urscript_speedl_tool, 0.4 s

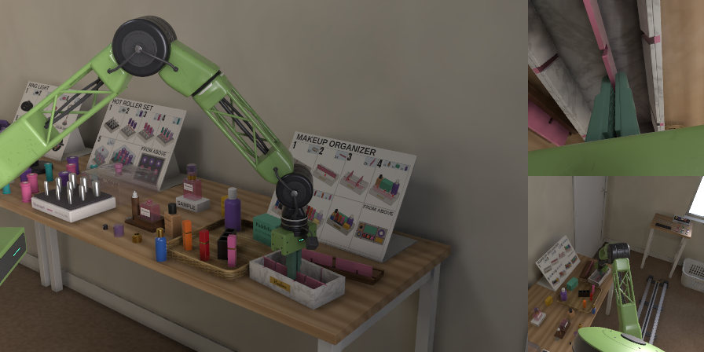R 72 723 1426, 0 100 0, -73 0 -68, 3. Base. Camera 745, 0 31 95, 100 0 0

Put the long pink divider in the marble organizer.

speedl(in_tool([-0.001, 0.000, 0.001, 0.00, -0.01, 0.00]), a=5)
rq_move(223)
set_base([0.000, 0.000, 0.000])
